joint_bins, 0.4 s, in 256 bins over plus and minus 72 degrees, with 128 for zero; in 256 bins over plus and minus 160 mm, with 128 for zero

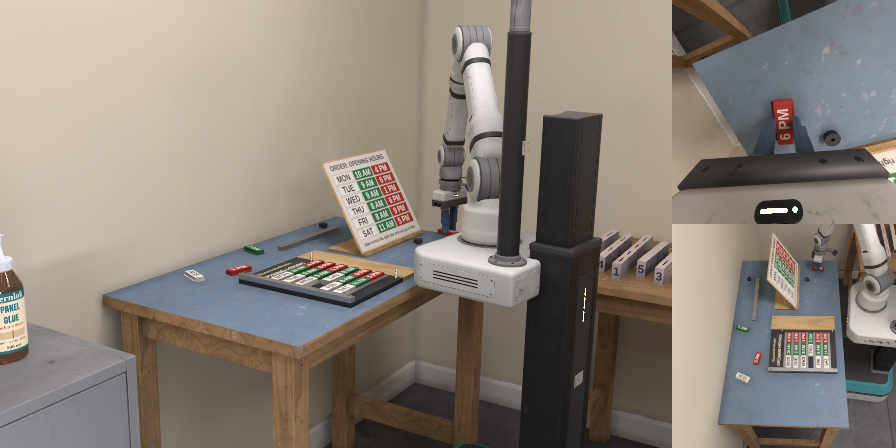R joints 42 30 129 0 21 -34, 359 -272 46, 0 -1 -100, 13 99 -1, 23. Torso joints 545. Base. Camera -1015 1860 669, 63 -74 -24, -76 -65 0

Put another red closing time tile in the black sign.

103 117 145 128 122 105 0 128 128 128 128
